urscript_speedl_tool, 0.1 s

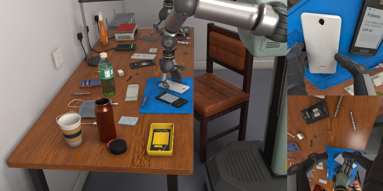R 71 556 1630, -17 99 0, 99 17 0, 29, tips 0 -24 129, 23 102 130, 0 22 131, -23 102 129. L 67 743 1393, -5 100 -4, -65 -6 -76, 64, tips 0 8 143, 23 -78 144, 0 -74 145, -23 -75 145. Base. Camera 770, -4 49 87, 100 8 0

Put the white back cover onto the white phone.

speedl(in_tool([0.000, 0.000, 0.000, 0.00, 0.00, 0.00]), a=5) # right
rq_move(197) # right
set_thumb([0.000, 0.000, 0.000]) # right
set_index([0.000, 0.000, 0.000]) # right
set_middle([0.000, 0.000, 0.000]) # right
set_ring([0.000, 0.000, 0.000]) # right
speedl(in_tool([-0.001, -0.002, -0.010, 0.00, 0.00, 0.00]), a=5) # left
rq_move(155) # left
set_thumb([0.000, 0.000, 0.000]) # left
set_index([0.000, 0.000, 0.000]) # left
set_middle([0.000, 0.000, 0.000]) # left
set_ring([0.000, 0.000, 0.000]) # left
set_base([0.000, 0.000, 0.00])
